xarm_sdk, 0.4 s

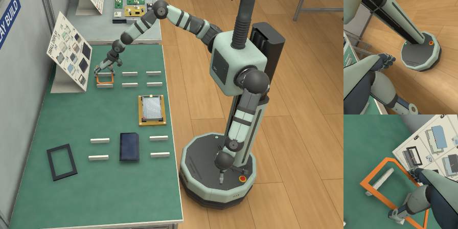R 613 -370 852, -13 3 -99, 95 -28 -13, 81, tips 2 8 105, 18 107 92, 3 107 95, -11 108 90. L 315 437 876, 8 12 -99, 51 85 14, 81, tips 12 27 93, 18 -106 93, 3 -107 95, -10 -107 91. Base. Camera 828 1051 2004, -28 -64 -72, -93 36 4
right.set_servo_cartesian([612.6, -369.7, 852.0, -172.4, 0.2, 73.7])
right.set_gripper_position(850)
right.move_thumb(1.8, 8.4, 104.5)
right.move_index(18.4, 107.2, 92.1)
right.move_middle(3.4, 107.1, 94.6)
right.move_ring(-10.5, 108.4, 90.2)
left.set_servo_cartesian([314.7, 436.8, 876.2, 171.9, 0.4, 148.9])
left.set_gripper_position(850)
left.move_thumb(12.1, 27.1, 92.9)
left.move_index(17.8, -105.7, 92.7)
left.move_middle(3.4, -106.6, 94.6)
left.move_ring(-10.4, -107.2, 91.5)
base.move(0.0, 0.0, 0.0)

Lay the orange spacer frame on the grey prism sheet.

right.set_servo_cartesian([579.4, -310.5, 852.3, -172.5, 0.0, 72.8])
right.set_gripper_position(748)
right.move_thumb(1.8, 13.6, 104.8)
right.move_index(18.7, 105.4, 92.9)
right.move_middle(3.4, 106.9, 94.7)
right.move_ring(-10.6, 106.8, 90.8)
left.set_servo_cartesian([314.7, 437.1, 876.1, 171.9, 0.4, 148.9])
left.move_thumb(12.3, 26.8, 93.2)
left.move_index(17.5, -105.9, 93.0)
left.move_middle(3.4, -106.7, 94.5)
left.move_ring(-10.5, -106.5, 90.9)
